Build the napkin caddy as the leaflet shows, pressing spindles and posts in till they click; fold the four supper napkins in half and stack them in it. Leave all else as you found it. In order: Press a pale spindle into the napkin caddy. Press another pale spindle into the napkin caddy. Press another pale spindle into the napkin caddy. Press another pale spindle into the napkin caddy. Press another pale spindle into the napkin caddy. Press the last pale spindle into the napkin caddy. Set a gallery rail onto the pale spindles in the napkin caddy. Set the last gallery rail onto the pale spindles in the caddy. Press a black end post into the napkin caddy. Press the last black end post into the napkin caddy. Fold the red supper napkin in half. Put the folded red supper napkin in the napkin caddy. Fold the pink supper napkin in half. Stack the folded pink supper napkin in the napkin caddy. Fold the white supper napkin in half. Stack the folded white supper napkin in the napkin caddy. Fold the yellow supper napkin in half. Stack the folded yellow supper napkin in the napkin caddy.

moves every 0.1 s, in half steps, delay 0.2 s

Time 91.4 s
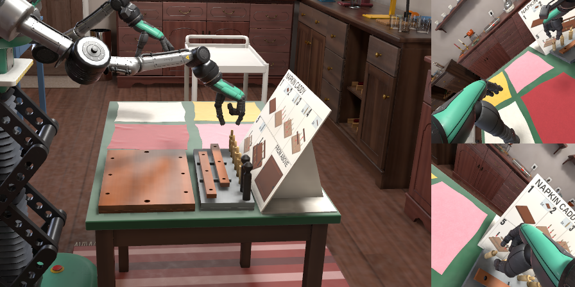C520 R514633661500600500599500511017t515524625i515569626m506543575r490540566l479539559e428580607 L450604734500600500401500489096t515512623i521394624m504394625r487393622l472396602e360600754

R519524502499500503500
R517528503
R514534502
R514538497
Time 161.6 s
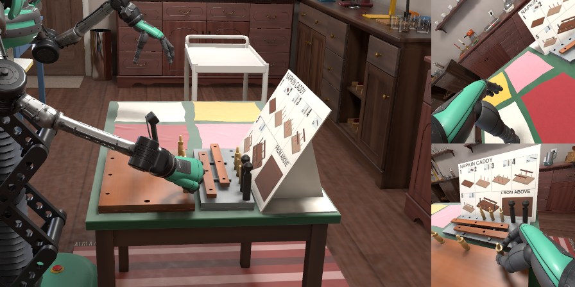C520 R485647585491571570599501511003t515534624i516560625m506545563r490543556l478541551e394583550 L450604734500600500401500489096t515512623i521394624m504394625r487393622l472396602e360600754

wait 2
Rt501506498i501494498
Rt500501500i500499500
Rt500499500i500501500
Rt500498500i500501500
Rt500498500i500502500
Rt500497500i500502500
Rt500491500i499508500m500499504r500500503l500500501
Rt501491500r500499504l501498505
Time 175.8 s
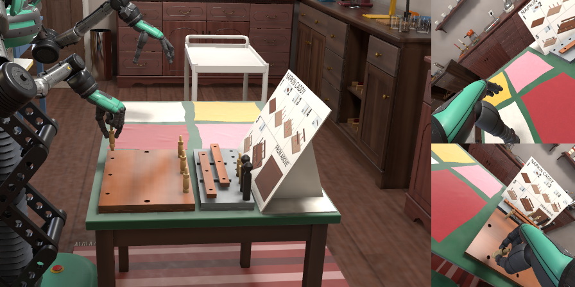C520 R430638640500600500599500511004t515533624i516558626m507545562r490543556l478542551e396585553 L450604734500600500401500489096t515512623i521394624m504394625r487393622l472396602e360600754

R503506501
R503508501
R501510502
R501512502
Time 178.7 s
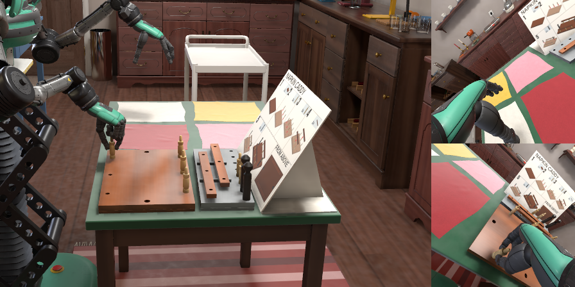C520 R430646640500600500599500511003t516533624i516558626m507545562r490543556l478542551e394587554 L450604734500600500401500489096t515512623i521394624m504394625r487393622l472396602e360600754

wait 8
R503504501500500500500
hold
R502506499498498501500
Rt501515496i503484494
R502504499
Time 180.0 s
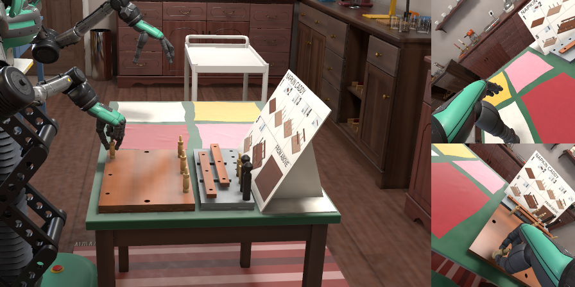C520 R430647640500600500599500511003t516533624i516558626m507545562r490543556l478542551e394587554 L450604734500600500401500489096t515512623i521394624m504394625r487393622l472396602e360600754

R502502499
R503500501
R503500501
R503498501
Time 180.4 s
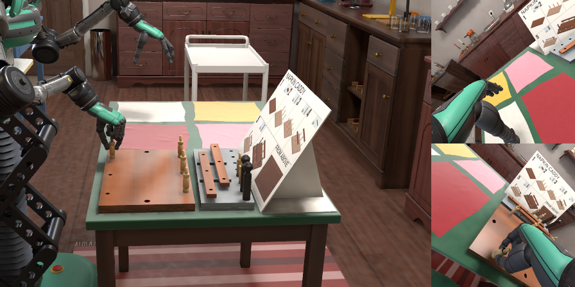C520 R430646640500600500599500512003t516533624i516558626m507545562r490543556l478542551e394587554 L450604734500600500401500489096t515512623i521394624m504394625r487393622l472396602e360600754

R503502501
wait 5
Rt500508498i501491497
Rt501500500i500499500
Rt500499500i500501500
Rt500499500i500502500
Rt500498500i500502500
Rt500498500i500503500
Rt499493499i499509499m500499504r500499502l500499503
Rt499493499i499509499r500498506
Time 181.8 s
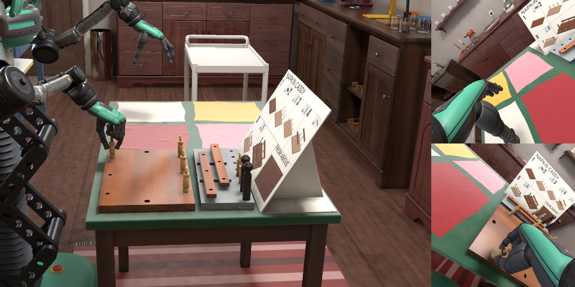C520 R430646640500600500599500512008t516530625i516561626m507545562r490543556l478542551e394587554 L450604734500600500401500489096t515512623i521394624m504394625r487393622l472396602e360600754

Rm500499508r500499505l501498506
Rt500498500
Rm500500506r500500502l500500503
Rm500500502r500500502l500500502
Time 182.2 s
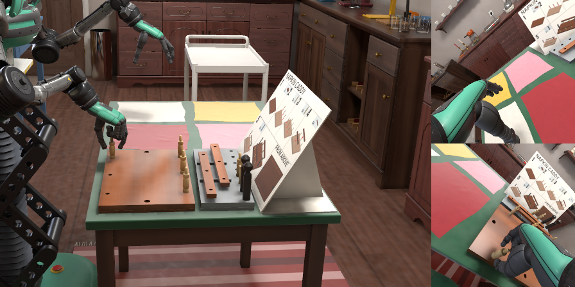C520 R430646640500600500599500512018t515523624i515569625m507544567r490541561l478540555e394587554 L450604734500600500401500489096t515512623i521394624m504394625r487393622l472396602e360600754

Rm500500502r500500502
Rm499500503r500500502
Rl501500501
Rm500500503
Rm500501502r500499501
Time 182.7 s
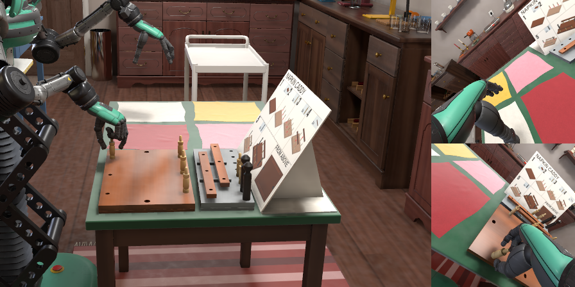C520 R430646640500600500599500512019t515523624i515571625m506543574r490541565l478539559e394587554 L450604734500600500401500489096t515512623i521394624m504394625r487393622l472396602e360600754

R503498501
R503486501r500499501
R504468500
R504452500m500500499
R516446496
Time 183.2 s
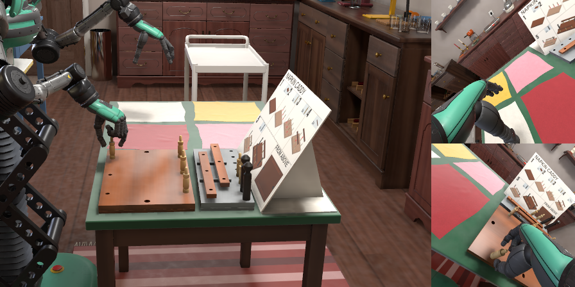C520 R430642640500600500599500512019t515523624i515571625m506544576r490540566l479539559e395587553 L450604734500600500401500489096t515512623i521394624m504394625r487393622l472396602e360600754

R538450490500502500500
R558466486
R571488482
R581500479e510472484
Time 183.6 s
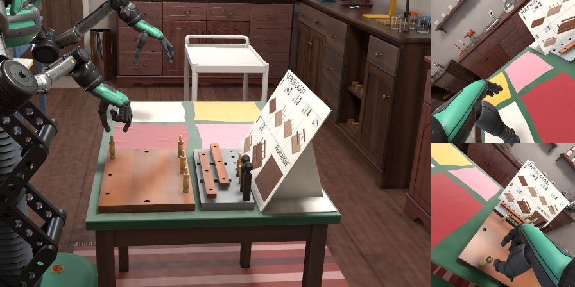C520 R435631638500600500599500511019t515523624i515571625m506544575r490540566l479539559e397584552 L450604734500600500401500489096t515512623i521394624m504394625r487393622l472396602e360600754

R583502478
R581502479
R581502479
R581502479
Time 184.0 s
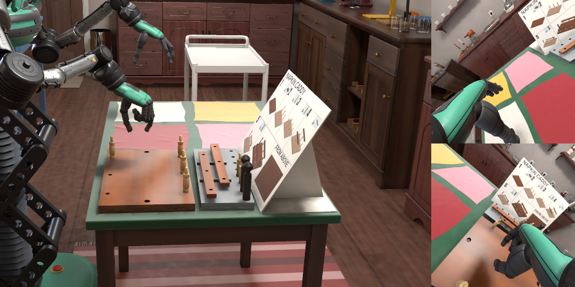C520 R454630633500600500599500511019t515523624i515571625m506544575r490540566l479539559e402579552 L450604734500600500401500489096t515512623i521394624m504394625r487393622l472396602e360600754

R583502478
R581504479
R583502478
R583502478e511480495
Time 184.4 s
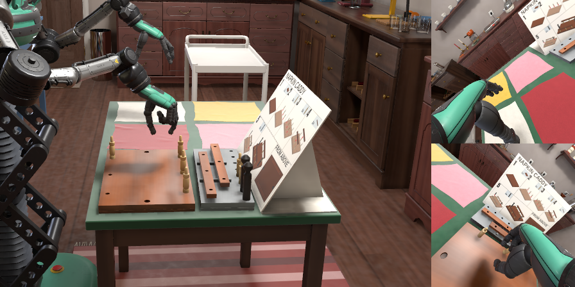C520 R471630629500600500599500511019t515523624i515571625m506544575r490540566l479539559e406579554 L450604734500600500401500489096t515512623i521394624m504394625r487393622l472396602e360600754

R583502478
R583502478
R581502479
R583502478
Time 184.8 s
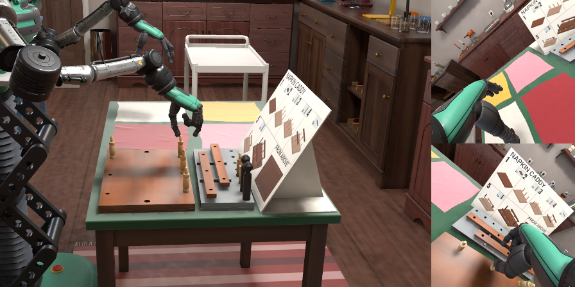C520 R486630625500600500599501511019t515523624i515571625m506544575r490540566l479539559e410577557 L450604734500600500401500489096t515512623i521394624m504394625r487393622l472396602e360600754

R586502479
R586504479
R585506477
R578512476
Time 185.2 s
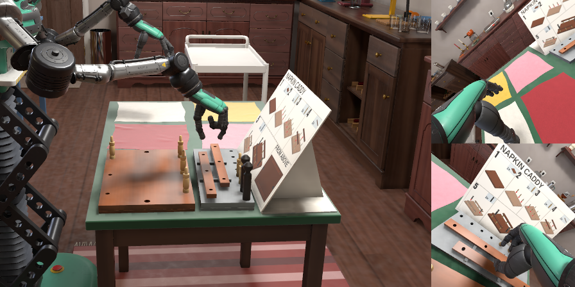C520 R505630620499600500599501511019t515523624i515571625m506544575r490540566l479539559e418576566 L450604734500600500401500489096t515512623i521394624m504394625r487393622l472396602e360600754

R569520476
R553524480
R537522485
R525516492
